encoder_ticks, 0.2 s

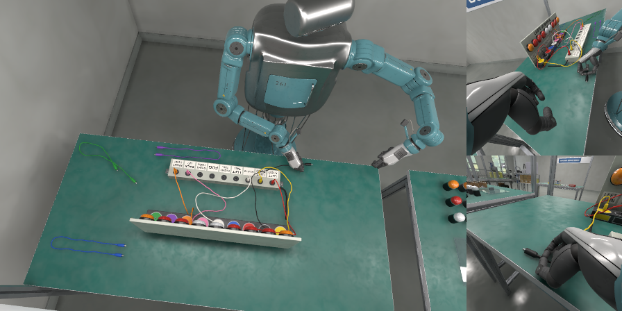R joints 23 11 -69 94 1 -43 76, 341 130 -4, -13 59 -80, 97 22 0, 0, tips 19 41 105, 19 53 106, 7 44 64. L joints -9 68 18 105 101 -74 -30, 370 398 189, -17 -20 -96, -77 64 0, 10, tips 18 -29 106, 18 -64 107, 7 -44 75. Torso joints 353. Base. Camera 925 -192 1293, -42 -1 -91, -11 99 3
2306,2175,1268,3119,2065,1564,2910,0,19,41,105,19,53,106,7,44,64,1951,2817,2255,3242,3199,1205,1708,10,18,-29,106,18,-64,107,7,-44,75,353,0,0,2048

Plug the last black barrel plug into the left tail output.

2332,2188,1262,3193,2086,1494,2919,0,21,62,90,23,33,92,7,45,63,1950,2817,2256,3242,3199,1205,1708,10,18,-29,107,17,-64,107,7,-44,75,353,0,0,2048
